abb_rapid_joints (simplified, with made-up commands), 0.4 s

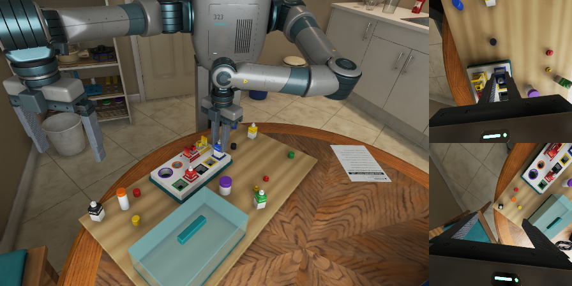R joints 93 57 -78 80 89 -104 45, 647 -480 1014, 0 0 -100, 35 94 0, 128. L joints 78 4 -87 104 79 -94 50, 468 -105 844, 0 0 -100, 77 64 0, 25. Torso joints 654. Camera 1129 -252 1382, -78 15 -61, 17 99 3
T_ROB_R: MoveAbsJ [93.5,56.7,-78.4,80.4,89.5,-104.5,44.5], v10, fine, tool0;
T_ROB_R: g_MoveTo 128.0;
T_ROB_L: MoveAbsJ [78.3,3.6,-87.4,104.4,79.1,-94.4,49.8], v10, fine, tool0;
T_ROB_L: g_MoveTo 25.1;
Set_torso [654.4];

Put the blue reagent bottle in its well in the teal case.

T_ROB_L: MoveAbsJ [76.8,3.6,-88.7,103.8,77.2,-93.4,49.3], v40, fine, tool0;
T_ROB_L: g_MoveTo 14.6;
